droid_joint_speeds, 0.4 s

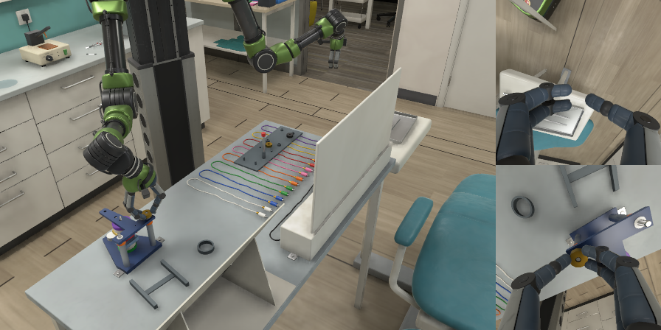R joints 25 26 76 41 -112 81, 577 -377 137, 0 0 -100, -7 -100 0, 16, tips 0 -19 143, 12 13 145, -12 16 145. L joints 74 13 102 -30 -89 -134, 163 709 181, 0 0 -100, -60 80 0, 17, tips 0 18 130, 12 -17 131, -12 -16 130. Torso joints 756. Base. Camera 1532 -634 909, -71 44 -55, 55 84 -3

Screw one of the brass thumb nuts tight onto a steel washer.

[0.02, -0.20, 0.30, 0.00, 0.53, 0.81, 0.99, 0.000, 0.000, 0.000, 0.000, 0.000, 0.000, 0.000, 0.000, 0.000, 0.00, 0.00, 0.00, 0.00, 0.00, 0.00, 0.86, 0.000, 0.000, 0.000, 0.000, 0.000, 0.000, 0.000, 0.000, 0.000, 0.000, 0.000, 0.000, 0.000]
